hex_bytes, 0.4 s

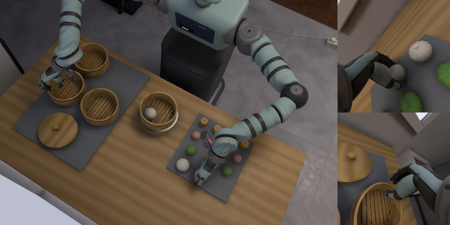R -373 997 587, 0 100 0, -97 0 -26, 28, tips 13 19 104, 18 59 105, 4 60 105. L 199 1094 279, -1 100 0, 50 0 87, 44, tips 12 -10 105, 17 -66 106, 3 -66 105. Base. Camera 1916, 6 89 44, 100 -7 0

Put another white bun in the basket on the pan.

800800800800800800A6E8008008008008008008008008008027FF781800800800ABB8057707F08018617FA800841805800800800
